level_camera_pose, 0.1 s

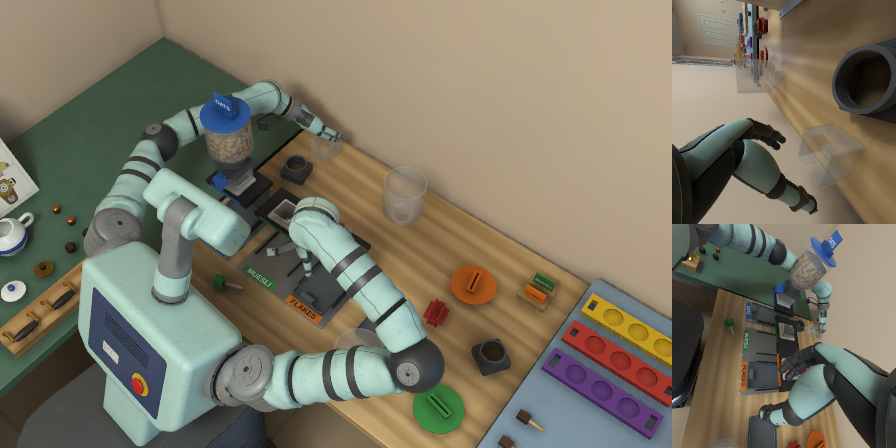R -65 1167 774, 3 97 -23, -15 23 96, 46, tips 13 10 104, 18 69 105, 3 69 105. L -40 1389 1340, 41 76 50, -77 0 63, 74, tips 12 4 105, 18 -83 105, 3 -82 106. Base. Camera 1478, -1 80 60, 100 1 0
R484792444503597477485523596046t500500500i500500500m500500500 L490847585541576550423500563074t500500500i500500500m500500500 B500500500

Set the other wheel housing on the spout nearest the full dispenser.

Rm500499500 L490851585
